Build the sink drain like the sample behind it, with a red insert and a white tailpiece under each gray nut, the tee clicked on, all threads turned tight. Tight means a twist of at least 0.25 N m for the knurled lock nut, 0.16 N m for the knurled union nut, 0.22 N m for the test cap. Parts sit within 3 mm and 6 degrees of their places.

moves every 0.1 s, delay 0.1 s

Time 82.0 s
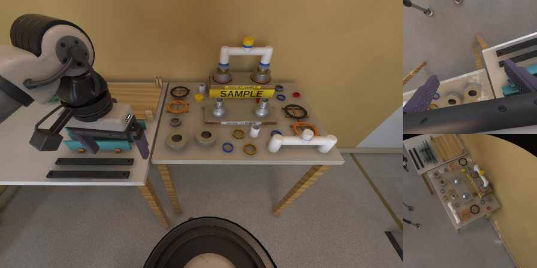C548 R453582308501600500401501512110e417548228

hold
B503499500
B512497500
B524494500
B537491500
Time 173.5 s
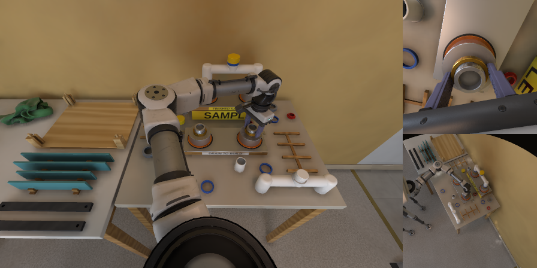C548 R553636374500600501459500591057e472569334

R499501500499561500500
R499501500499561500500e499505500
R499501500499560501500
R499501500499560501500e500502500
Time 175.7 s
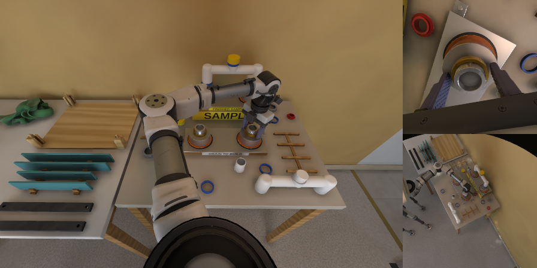C548 R553637374500600500562500421066e471576334

R500500500500438500500e501495500
R500499500500437500500
R500500500500436501500e501496500
R500500500500436500500
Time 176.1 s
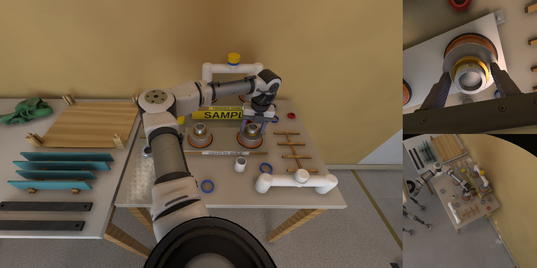C548 R553636374500600500600500496066e471572334

R500500500501437500500e500497500
R500500500501437500500
R500500500500436500500e501494500
R500501500500436500500
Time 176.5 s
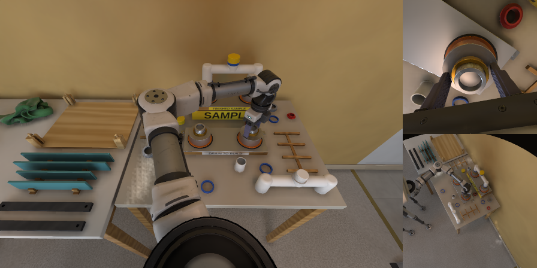C548 R553636374500600500565500576066e471572334

R500500500500436501500e501496500
R500500500500437500500e501495500
R500500500500437500500
R500500500500436500500e501495500
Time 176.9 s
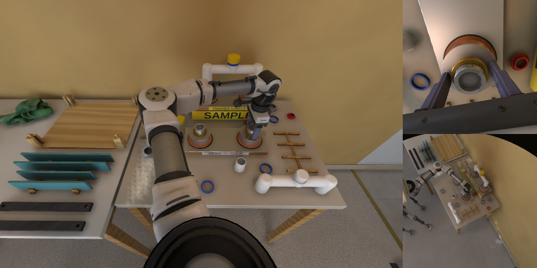C548 R553636374500600500481500598066e472570334

R500500500500436500500
R500500500501436500500e501495500
R500500500500437501500e502495500
R500500500500437500500e502493500
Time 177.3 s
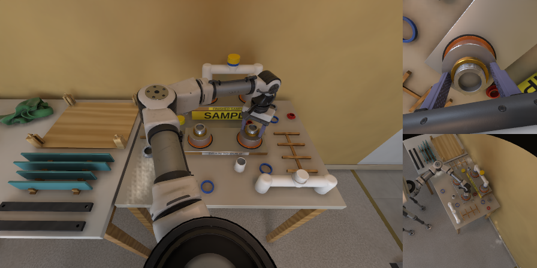C548 R553636374500600500407500536066e472568334

R500500500500436500500
R500500500501436500500e500493499
R500500500500437500500
R500500500500439500485e501491499
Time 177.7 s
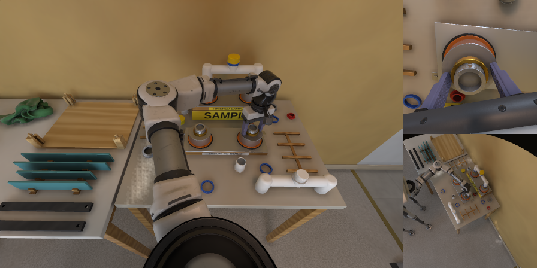C548 R553636374500600500409500460066e472566334

R500500500500452500500
R500499500500473500500
R500500500500510500500
R499500500500542500500e498505500
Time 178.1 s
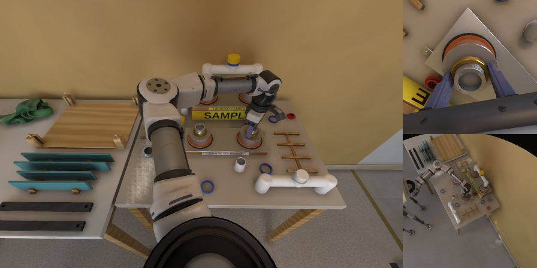C548 R553637374500600500437500422057e473565334

R499500500500560500500
R499500500500563500493e498505500
R500500500500564500504
R500500500499564500500e499504500
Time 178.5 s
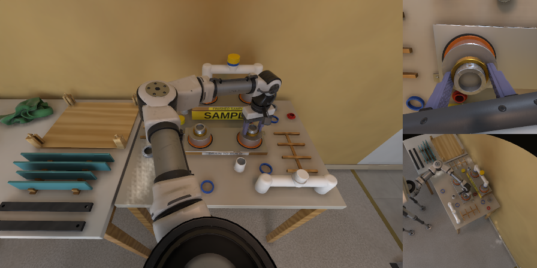C548 R553637374500600500401500486057e472567334

R500500500499564500500
R500500500500563500500e499504500
R500500500500563500500
R500500500500564500500e499504500
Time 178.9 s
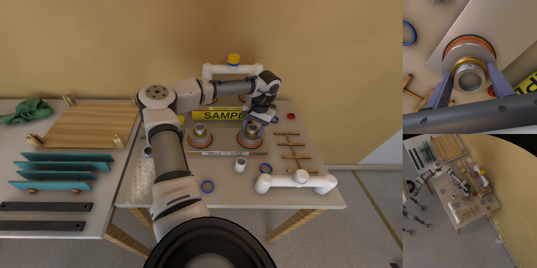C548 R553637374500600500427500568057e472569334

R500500500499564500500
R500500500499564500500e500502500
R500500500499564500500
R500500500499563500500e500502500
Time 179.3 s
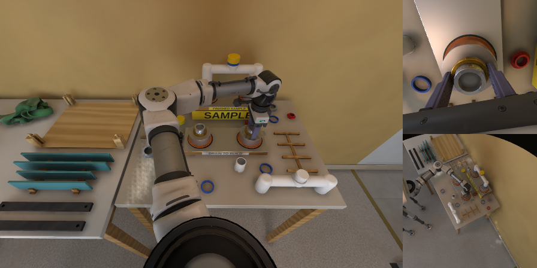C548 R553636374500600500509500600057e472570334

R500500500499563500500
R500500500499564500500e499505500
R500500500499564500500
R500500500499564501500e500502500
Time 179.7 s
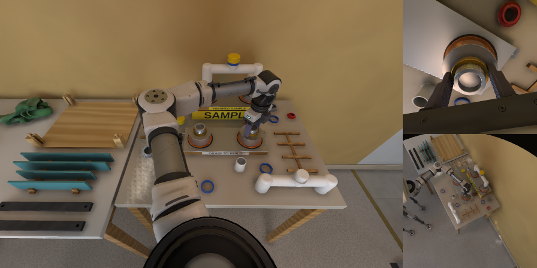C548 R553637374501600501583499555057e471572334

R500500500499563501500
R500500499499563501500e501499500
R499500500499564501500
R499500500500562501510e500501500
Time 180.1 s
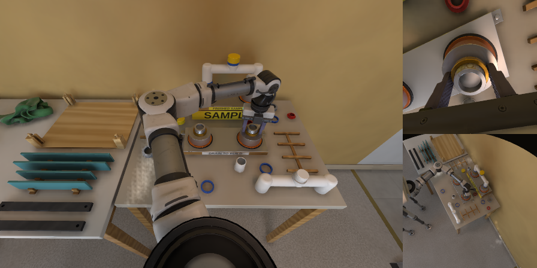C548 R553636374501600500595499470057e471573334

R499500500500548501509
R499500500500531501500
R499499500500515501500
hold
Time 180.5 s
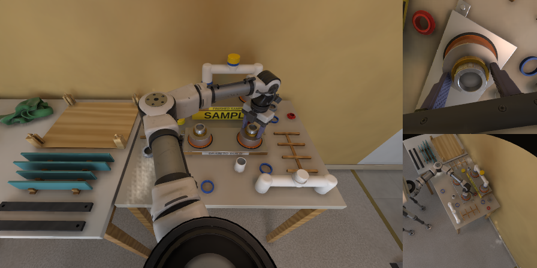C548 R553637374500600500562500421066e471575334

R501500500500501500500
hold
hold
hold
R499500500500475500500e500497500
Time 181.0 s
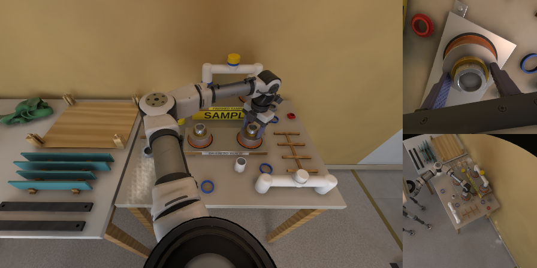C548 R553637374500600500560500420066e471575334

R499500500500450500500
R500500500500437500500e500497500
R500500499500437500500
R500500500501436501500e501495500
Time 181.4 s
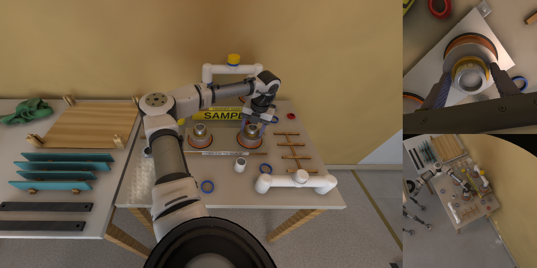C548 R553637374500600500597500474066e471575334

R500501500501436501500e501496500
R501500500500436500500e501495500
R500499500500437499500
R500500500500437500500e501495500
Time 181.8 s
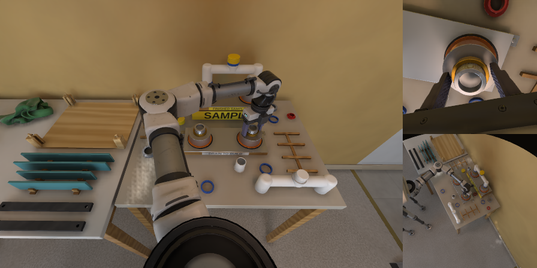C548 R553637374500600500580500560066e471573334

R500500500500437500500
R500500500501436500500e501494500
R500500500501436500500
R500500500500436500500e501495500
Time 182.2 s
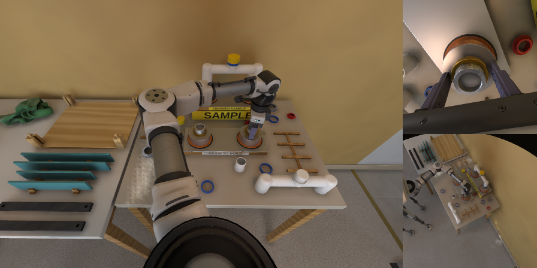C548 R553637374500600500515500599066e471571334

R500500500500437500500
R500500500500437500500e501495500
R500500499500436500500
R500500500500436500500e502493500
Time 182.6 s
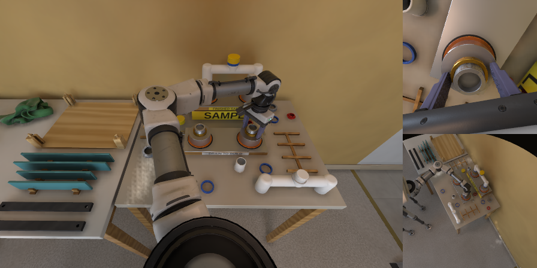C548 R553637374500600500432500573066e472570334

R500500500500437500500
R500500500500437500500e503491500
R500500500500436500500
R500500500501436500500
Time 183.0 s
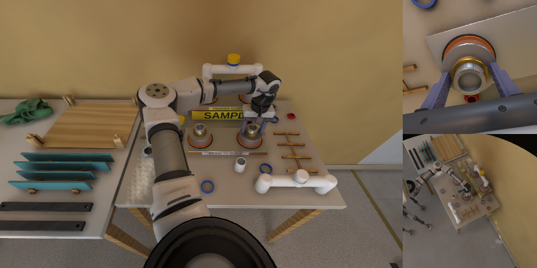C548 R553637374500600500402500481066e473566334

R500500500501439500485e502494500
R500500500500453500500
R500499500500473500500
R500500500500509500500
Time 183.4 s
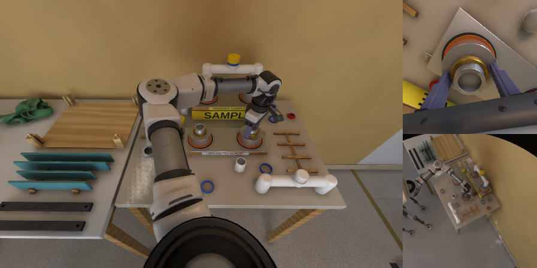C548 R553637374500600500437500422066e473565334

R499500500500542500500e499502500
R499500500499560500500
R500500500499564500494e498506500
R500500500499564500500
